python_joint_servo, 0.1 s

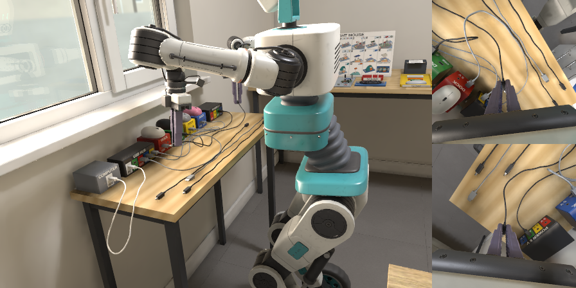R joints 89 79 -86 116 -96 94 -83, 398 -405 81, 6 -10 -99, 87 49 0, 10. L joints 110 30 -110 109 98 -80 131, 427 129 78, 7 10 -99, -81 58 0, 10. Torso joints 297. Base. Camera -148 1071 471, 39 -85 -36, -92 -38 -9
right.servo_j([1.549, 1.378, -1.494, 2.020, -1.674, 1.632, -1.452])
right.gripper.move(0.010)
left.servo_j([1.912, 0.518, -1.928, 1.907, 1.703, -1.390, 2.278])
left.gripper.move(0.010)
torso.move(0.297)
base.move(0.000, 0.000, 0.000)

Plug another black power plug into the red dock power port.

right.servo_j([1.542, 1.347, -1.493, 2.029, -1.678, 1.614, -1.568])
right.gripper.move(0.000)
left.servo_j([1.902, 0.481, -1.909, 1.886, 1.691, -1.378, 2.144])
left.gripper.move(0.000)
torso.move(0.299)
